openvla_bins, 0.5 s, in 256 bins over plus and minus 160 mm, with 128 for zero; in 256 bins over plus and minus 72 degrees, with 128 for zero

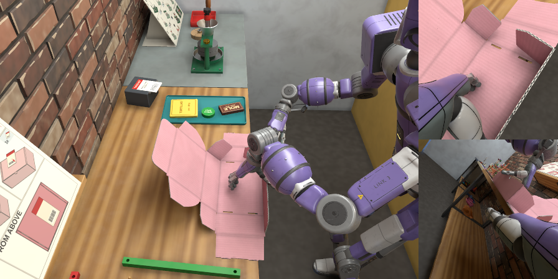R 263 15 1500, -29 82 49, -34 39 -85, 28, tips 56 104 74, 26 141 101, 4 153 102, -18 144 97. L 163 156 1190, 43 78 45, 79 -8 -61, 96, tips 14 13 122, 21 -130 107, 4 -131 108, -13 -131 104. Base. Camera 1752, -1 -73 -69

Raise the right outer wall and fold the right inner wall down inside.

95 107 111 128 128 128 75 128 128 128 129 128 128 128 128 128 128 127 129 128 128 128 128 128 128 255 128 128 128 128 128 128 128 128 128 128 128 128 128 128 128
